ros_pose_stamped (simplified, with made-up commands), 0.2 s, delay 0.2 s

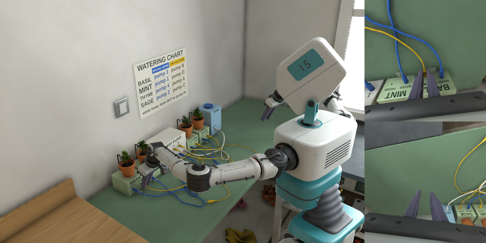R 498 -230 156, 47 -1 -88, 1 100 0, 28. L 539 571 40, 39 12 -91, -28 96 1, 11. Base. Camera -573 1055 955, 75 -49 -44, -57 -82 -6
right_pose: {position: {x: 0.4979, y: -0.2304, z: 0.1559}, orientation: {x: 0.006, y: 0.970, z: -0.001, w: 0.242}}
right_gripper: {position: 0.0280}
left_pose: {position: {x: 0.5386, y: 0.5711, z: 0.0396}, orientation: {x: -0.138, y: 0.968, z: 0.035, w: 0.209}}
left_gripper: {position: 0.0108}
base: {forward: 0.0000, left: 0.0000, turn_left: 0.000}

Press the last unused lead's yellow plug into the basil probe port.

right_pose: {position: {x: 0.4978, y: -0.2304, z: 0.1559}, orientation: {x: 0.006, y: 0.970, z: -0.001, w: 0.241}}
left_pose: {position: {x: 0.5556, y: 0.5757, z: 0.0406}, orientation: {x: -0.138, y: 0.967, z: 0.035, w: 0.210}}
left_gripper: {position: 0.0000}
base: {forward: -0.0002, left: -0.0001, turn_left: 0.001}
